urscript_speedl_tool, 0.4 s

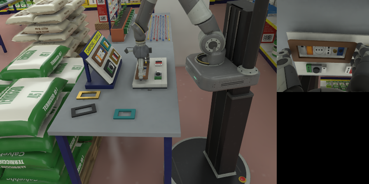R -21 708 1332, 0 100 1, 10 -1 100, 152, tips 0 -111 164, 30 107 167, 0 108 167, -30 108 166. Base. Camera 773, -4 55 84, 100 7 0

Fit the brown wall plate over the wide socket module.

speedl(in_tool([-0.004, -0.007, 0.007, -0.03, 0.19, 0.00]), a=5)
rq_move(0)
set_thumb([0.000, 0.000, 0.000])
set_index([0.000, 0.000, 0.000])
set_middle([0.000, 0.000, 0.000])
set_ring([0.000, 0.000, 0.000])
set_base([0.000, 0.000, 0.000])
